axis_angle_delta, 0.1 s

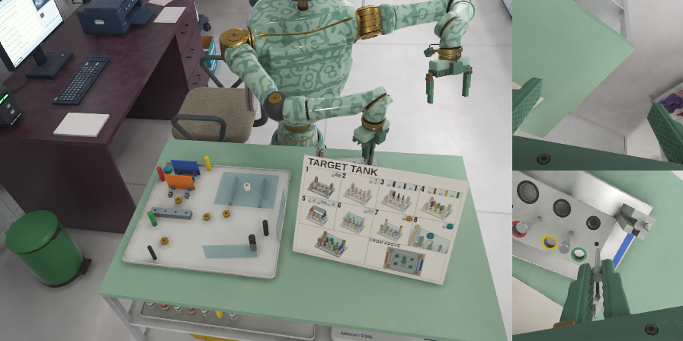R 497 94 119, 0 0 -100, -41 91 0, 11. L 428 378 231, 38 0 -92, 0 100 0, 110. Base. Camera 1342 -380 1056, -68 9 -73, 21 97 -8

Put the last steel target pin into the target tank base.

right position: 0.1 0.0 -1.6; rotation: -0.42 0.91 -0.09 0.1; gripper: 0.0
left position: 0.0 0.0 0.0
